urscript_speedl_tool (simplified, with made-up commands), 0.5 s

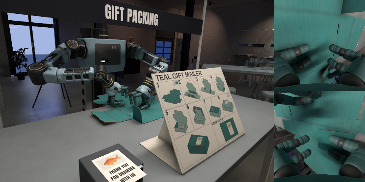R -75 319 963, 49 78 38, -62 62 -48, 39, tips 19 -28 112, 19 27 111, -19 27 111, -19 -27 111. L 4 335 882, -44 83 -35, -66 -56 -50, 38, tips 19 27 112, 19 -27 112, -19 -26 111, -19 27 112. Base. Camera 349, 1 26 97, 100 -3 0

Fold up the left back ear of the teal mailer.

right: speedl(in_tool([0.004, -0.026, -0.060, -0.04, 0.01, -0.01]), a=5)
right: rq_move(167)
right: set_thumb([0.000, 0.000, 0.000])
right: set_index([0.000, 0.000, 0.000])
right: set_middle([0.000, 0.000, 0.000])
right: set_ring([0.000, 0.000, 0.000])
left: speedl(in_tool([-0.022, -0.011, -0.135, -0.04, 0.00, -0.01]), a=5)
left: rq_move(160)
left: set_thumb([0.000, 0.000, 0.000])
left: set_index([0.000, 0.014, -0.007])
left: set_middle([0.000, 0.013, -0.006])
left: set_ring([0.000, 0.000, 0.000])
set_base([0.000, 0.000, 0.000])
